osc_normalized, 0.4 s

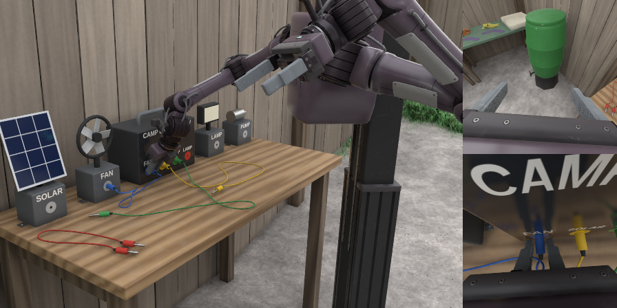R 540 -323 55, 43 -37 -82, -66 -75 0, 23. L 309 507 496, 82 28 -50, 25 -96 -14, 110. Base. Camera 422 1296 635, -9 -95 -31, -100 9 2

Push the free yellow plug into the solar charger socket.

[-0.052, 0.030, 0.060, 0.000, 0.000, 0.000, 0.45, 0.000, 0.000, 0.000, 0.000, 0.000, 0.000, -1.00, 0.000, 0.000, 0.000]
